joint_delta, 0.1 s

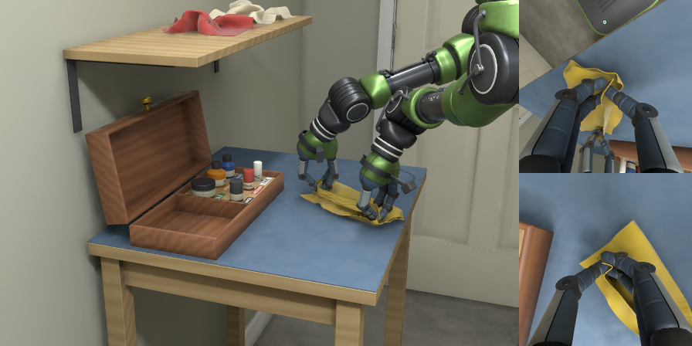R joints -31 -9 82 -31 -43 -160, 408 -121 30, 4 -33 -94, -93 -35 9, 0, tips 0 -2 145, 12 3 146, -12 6 147. L joints -60 -19 91 -31 -73 -52, 258 -3 31, 7 -35 -93, 60 77 -24, 0, tips 0 6 146, 12 -7 148, -12 -3 147. Torso joints 839. Base. Camera 92 1270 559, 30 -90 -33, -95 -31 0

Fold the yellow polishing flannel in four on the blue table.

R489521469487495516501t500527482i500479489m500477487 L530497491505530480500t500471481i500527485m500523486
